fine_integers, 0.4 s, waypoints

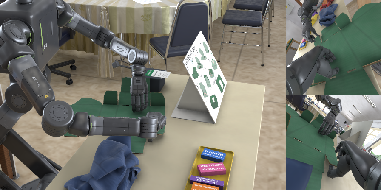R 507 -122 22, 4 44 -90, 8 89 44, 30, tips 16 16 107, 16 78 108, 6 43 74, -10 40 66, -22 39 60. L 411 77 18, 0 0 -100, -15 99 0, 29, tips 15 -25 124, 21 -70 125, 4 -68 125, -12 -68 122, -28 -69 110. Base. Camera 625 -1453 869, -10 88 -46, 99 12 0
50712,-12168,2225,1411,30349,7043,2979,1607,1605,10694,1583,7834,10759,615,4334,7393,-980,4020,6607,-2163,3905,5972,41124,7724,1761,2358,-31292,69,2863,1543,-2516,12434,2087,-7004,12543,397,-6755,12548,-1229,-6770,12152,-2780,-6932,10960,0,0,0

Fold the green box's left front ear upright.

50555,-9242,5792,1408,29675,9412,2993,1609,1615,10691,1554,7834,10750,612,4342,7449,-1032,4022,6616,-2082,3905,5974,40990,8089,849,2365,-31287,-14,3805,1237,-1595,12535,2084,-6992,12638,390,-6749,12563,-1211,-6807,12189,-2780,-6897,10960,0,2,4
